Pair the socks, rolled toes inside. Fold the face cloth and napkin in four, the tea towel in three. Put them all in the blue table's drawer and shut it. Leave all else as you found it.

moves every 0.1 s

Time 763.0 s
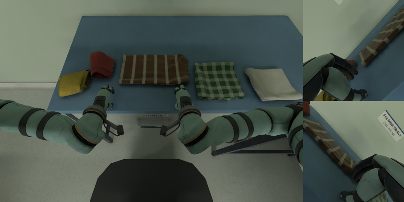C563 R525613313500590544501456590034t513515604i518562605m503563605e598585281 L462613313500590544500544410034t513484604i518437606m503438606e388568281 E500552

B465545499
B462549500
B460551500
B460551500
B461550500
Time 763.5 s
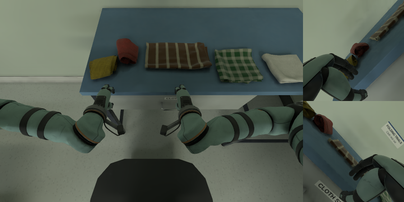C563 R525613313500590544501456590034t513515604i518562605m503563605e596584279 L462613314500590544500544410034t513484604i518437606m503438606e387568279 E500552

B463548499
B466544499
B469539500
B474532500
B481525500
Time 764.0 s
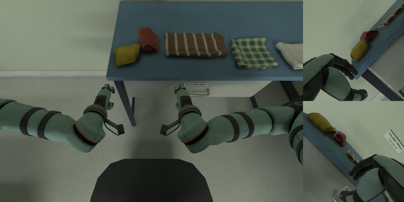C563 R526613314501590544501456590034t513515604i518562605m503563605e599584281 L463613314500590544500544410034t513484604i518437606m503438606e389568281 E500552

B487517500
B494508500
hold
hold
hold
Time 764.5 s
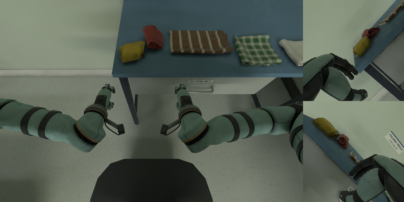C563 R526613314500590544501456590034t513515604i518562605m503563605e600584282 L463613314500590544500544410034t513484604i518437606m503438606e390568282 E500552

hold
R504499500
R512501504501500500500t500502500
R520504508502500500500t501511498i500494499m500497499
R526507511502500500500t500501500i500499500m500499500e522474498
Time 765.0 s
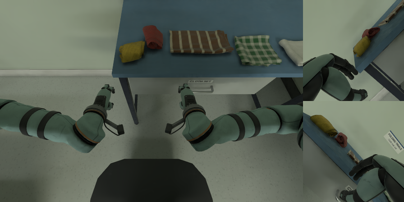C563 R530614316500589545501455589030t513518604i518561605m504562605e604580281 L462613314500590544500544410034t513484604i518437606m503438606e390568282 E500552

R529509513502500500500t501510498i499494499m500496499e523472497
R528511514t500498501i500500501m500499501e521475495
R527513514501500500500t500505500i500497500m500499500e517479494
R526514515502500499500t501513497i500491498m500495499e514483494
R525517516t500497501i500502501m500500501e510487495
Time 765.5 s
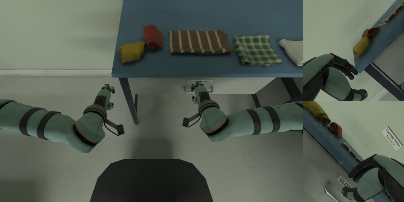C563 R545622324501587548500452587018t513526603i518555604m504559604e615567278 L462613314500590544500544410034t513484604i518437606m503438606e390568282 E500552

R523518517501500500500m500501501e506491497
R520520517t499490502i500506501e503496498
R518521516501500500500i500502500
R516522515
R513521514501500500500
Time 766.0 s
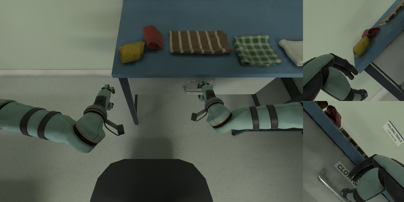C563 R556634334501587550500450587027t513520604i518559605m503559605e616566276 L462614314500590544500544410034t513484604i518437606m503438606e390568282 E500552

R509517511e495504505
R505511507
R502504503
hold
hold
hold
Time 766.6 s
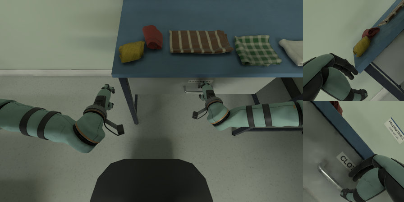C563 R559640338501586550500450586027t513520604i518559605m503559605e615567278 L462613314500590544500544410034t513484604i518437606m503438606e389568282 E500552

hold
R500501501
R500504502
R500507503
R500510505
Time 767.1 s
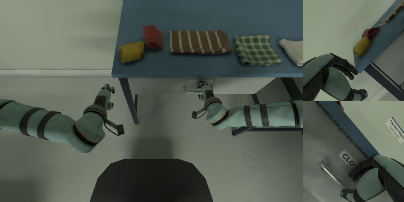C563 R559643339501586550500450586027t513519604i518559605m503559605e614569278 L462613314500590544500544410034t513484604i518437606m503438606e389568282 E500552

R500511506
R500510505
R499507503
R500504502
R500502501
